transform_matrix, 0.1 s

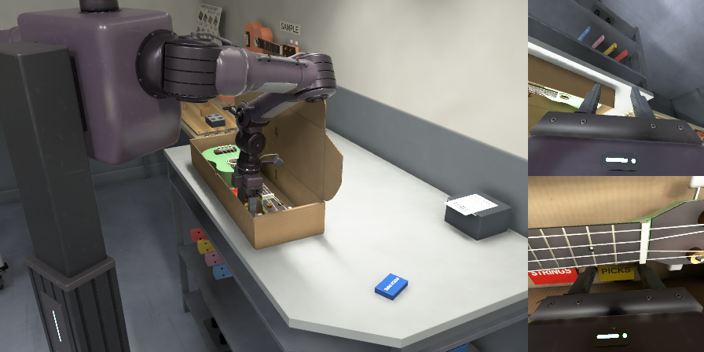R 409 -38 19, -9 5 -99, -49 -87 0, 71. L 347 363 174, 47 0 -88, -1 100 0, 50. Base. Camera -515 -849 683, 71 57 -41, 62 -79 -2
right matrix: 0.870 -0.485 -0.089 0.409 -0.483 -0.874 0.051 -0.038 -0.103 -0.001 -0.995 0.019; gripper: 0.071
left matrix: -0.884 -0.007 0.467 0.347 -0.007 1.000 0.002 0.363 -0.467 -0.002 -0.884 0.174; gripper: 0.050
base: 0.000 0.000 0.000

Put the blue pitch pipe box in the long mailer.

right matrix: 0.870 -0.486 -0.088 0.409 -0.483 -0.874 0.051 -0.038 -0.102 -0.002 -0.995 0.026
left matrix: -0.884 -0.007 0.467 0.347 -0.007 1.000 0.002 0.363 -0.467 -0.001 -0.884 0.174
